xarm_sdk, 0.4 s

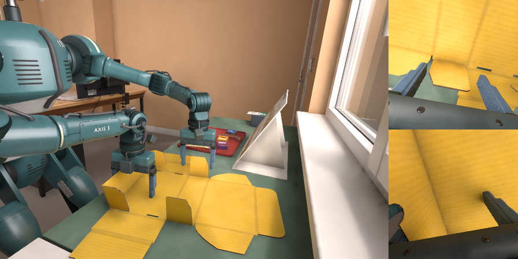R 410 -30 15, -2 0 -100, 100 6 -2, 98. L 554 133 50, 1 -1 -100, -100 -6 -1, 87. Base. Camera 722 -514 380, -26 92 -30, 96 28 3
right.set_servo_cartesian([410.5, -30.2, 15.4, -179.0, -0.2, 93.4])
right.set_gripper_position(761)
left.set_servo_cartesian([554.4, 132.6, 49.8, -179.4, -0.4, -86.8])
left.set_gripper_position(669)
base.move(0.0, 0.0, 0.0)

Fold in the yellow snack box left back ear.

right.set_servo_cartesian([408.6, -31.3, -0.6, -175.6, -0.2, 93.9])
right.set_gripper_position(772)
left.set_servo_cartesian([534.4, 131.8, 55.3, -179.6, -0.4, -86.7])
left.set_gripper_position(835)
